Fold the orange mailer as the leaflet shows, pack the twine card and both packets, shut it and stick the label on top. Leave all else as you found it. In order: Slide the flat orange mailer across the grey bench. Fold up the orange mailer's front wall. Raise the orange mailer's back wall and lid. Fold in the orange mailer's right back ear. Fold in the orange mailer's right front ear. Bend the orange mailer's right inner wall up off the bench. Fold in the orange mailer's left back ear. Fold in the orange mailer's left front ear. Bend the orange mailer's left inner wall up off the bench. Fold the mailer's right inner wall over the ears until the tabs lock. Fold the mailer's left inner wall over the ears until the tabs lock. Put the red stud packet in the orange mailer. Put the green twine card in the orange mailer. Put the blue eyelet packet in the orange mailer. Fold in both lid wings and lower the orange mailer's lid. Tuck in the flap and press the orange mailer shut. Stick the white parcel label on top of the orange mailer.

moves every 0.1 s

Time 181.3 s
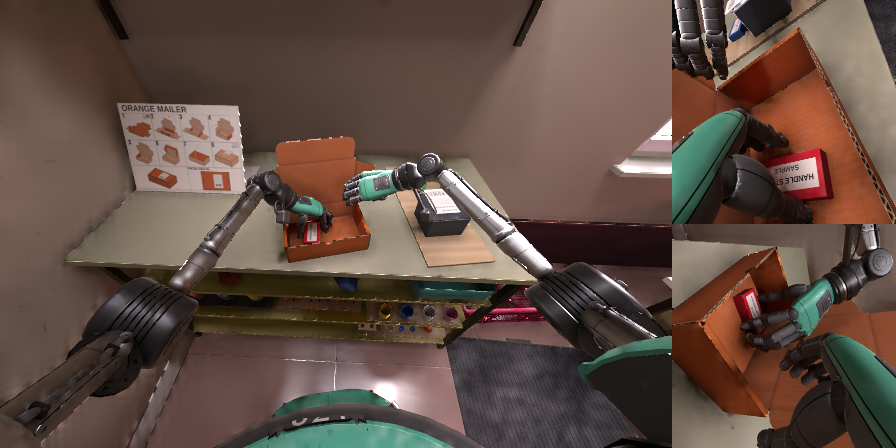C547 R522606378479581555404492475073t514503625i521591626m505591626r487589622l472592608e592577285 L486627364498600499408498461071t515494627i520412628m504403625r488400621l472400605e439579278 E493544

R501479498489505496500i500508500m499509500 L497453496500499500500i501496498
R502490495486507497500e501487510 L493455493500496500500t500512497i501486497m500497500l500499500
R503497493484509497500 L489464486501491500500t500512498i501485497l501500500e474503490
R504497494484509498500 L485474479501487499500t500505499i500490498m500499500l500501500
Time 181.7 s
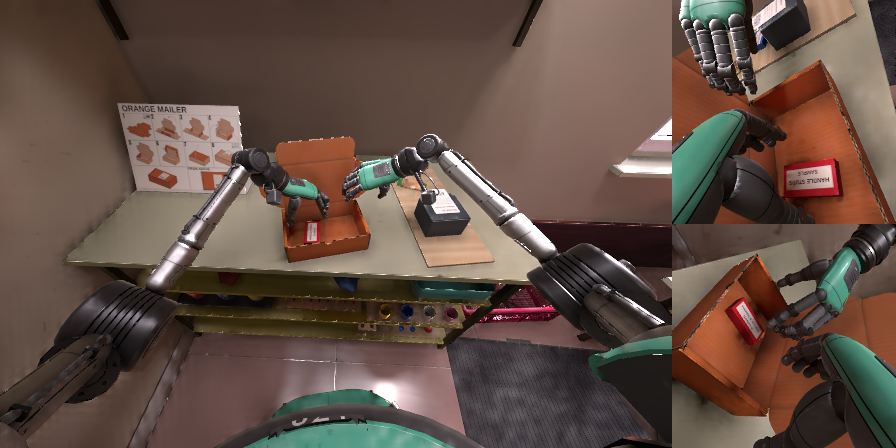C547 R524602375488591540401493486084t515497624i521596625m504597625r487597622l472597606e592572290 L483611360498600501412499453088t515504625i521400626m504401625r488400621l472400605e432579277 E493544

R504498493484509498500 L482485473501485498500t500493501i500501500m500503500
R503498493484509497500 L481492473501484498500t500489502
R503497493484509497500 L481496473501484499500i500503501
R503498493484510497500 L481497473501483499500t500509498i500498499m500497500
